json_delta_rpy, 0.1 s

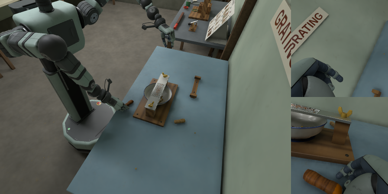R 492 11 18, 8 56 -82, 99 -15 -1, 25, tips 13 13 105, 13 65 105, 5 36 62, -9 34 55. L 559 348 271, 40 -11 -91, -88 24 -42, 25, tips 12 -13 105, 13 -65 105, 5 -36 62, -9 -34 56. Base. Camera 918 -396 751, -38 54 -75, 81 58 1

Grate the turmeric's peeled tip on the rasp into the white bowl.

{"right": {"position": {"x": 0.1, "y": -0.2, "z": -1.7}, "grip": 0.30}}
